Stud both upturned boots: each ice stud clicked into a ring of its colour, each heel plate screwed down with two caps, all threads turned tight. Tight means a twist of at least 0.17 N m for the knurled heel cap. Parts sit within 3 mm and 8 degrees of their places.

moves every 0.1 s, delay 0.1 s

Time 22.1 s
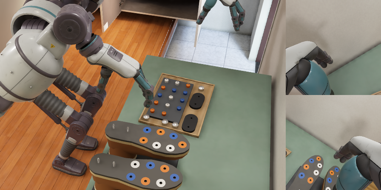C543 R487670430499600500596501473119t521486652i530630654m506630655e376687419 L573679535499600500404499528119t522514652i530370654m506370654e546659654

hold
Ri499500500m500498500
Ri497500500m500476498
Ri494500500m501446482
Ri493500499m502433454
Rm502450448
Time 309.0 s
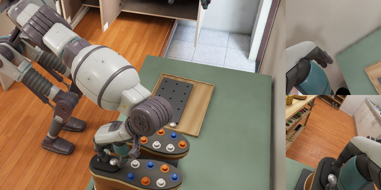C543 R477716407500600500406500534017t521532653i523584655m508554592e427644478 L548679576499600500404499528119t522514652i530370654m506370654e521659694

R499499500500453500500e474462507
R499499499499448500500
R499499499499446500500
R500499499499445500500
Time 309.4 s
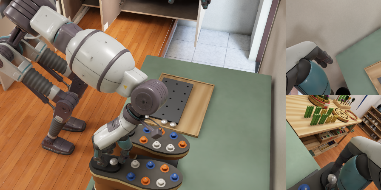C543 R477716406499600501407500464017t521532653i523584655m508555593e413629480 L548679576499600500404499528119t522514652i530370654m506370654e521659694

R501500499499445499500e442479496
R501500499499446499500
R500500499499446499500
R500500499500445499500e430509486
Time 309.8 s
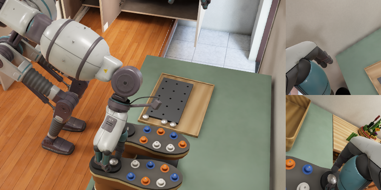C543 R477715406499600500461499408017t521532653i523584655m508555593e388624477 L548679576499600500404499528119t522514652i530370654m506370654e521659694

R501500499500445498500
R501500500500448498500
R501501500500453499500e446537484
R502501499500457499500
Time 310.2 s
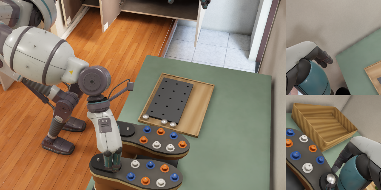C543 R477715406499600500534500406017t521532653i523584655m508555593e363635471 L548678576499600500404499528119t522514652i530370654m506370654e521659694

R502500499500460498500
R501501499500463498500
R501500499500464499500
R501501499501464500500
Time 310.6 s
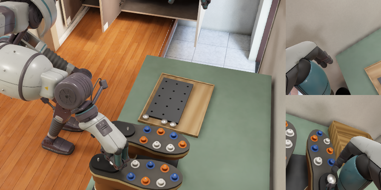C543 R478715406500600499579500439017t521532653i523584655m508555593e351654465 L548679576499600500404499528119t522514652i530370654m506370654e521659694

R501501500501466500500e499547488
R500501500501478499500
hold
R499499500500499500500
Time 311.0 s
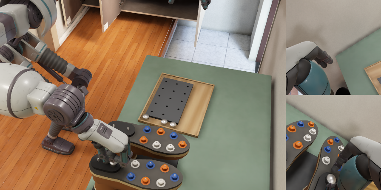C543 R478716406501600500595499468017t521532653i523584655m508555593e351667462 L548679576499600500404499528119t522514652i530370654m506370654e521659694

hold
Ri500497500
R500501500t500504500i500494500
R499501501
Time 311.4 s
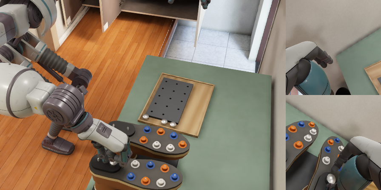C543 R478716406500600500595500467015t521533653i523582655m508555593e351667462 L548679576499600500404499528119t522514652i530370654m506370654e521659694

R499501501i501494500
Rt500498500i501494500
Rt500499500i500498499
Rt501508498i501491497m500500499
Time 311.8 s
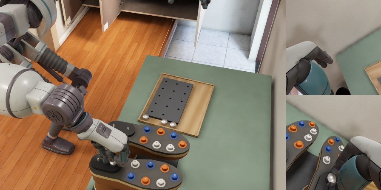C543 R478716406500600500595500467012t521533653i524577656m508555593e351667462 L548679576499600500404499528119t522514652i530370654m506370654e521659694

Rt502518495i503482493m500499496
R499500501500501500500t503526492i505475490
R499500501500513500500t502524493m500500496
R499499501501527500500i504476491m500500496
